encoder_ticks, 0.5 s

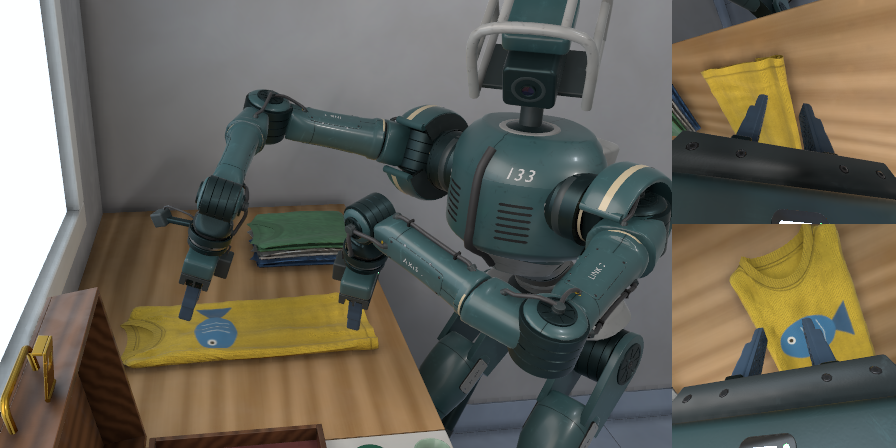R joints 107 34 -112 84 -92 86 90, 559 -244 95, 15 -28 -95, -67 -74 11, 45. L joints 80 16 -75 103 95 -88 33, 356 -54 97, -18 -29 -94, 78 54 -32, 40. Torso joints 255. Base. Camera 1071 750 716, -58 -71 -40, -78 63 2
3265,2430,774,3004,997,3024,3067,45,2956,2231,1197,3225,3127,1051,2419,40,255,0,0,2048

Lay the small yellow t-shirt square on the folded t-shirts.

3297,2595,781,3162,1036,2982,3188,51,2971,2198,1191,3178,3109,1029,2211,45,255,0,0,2048
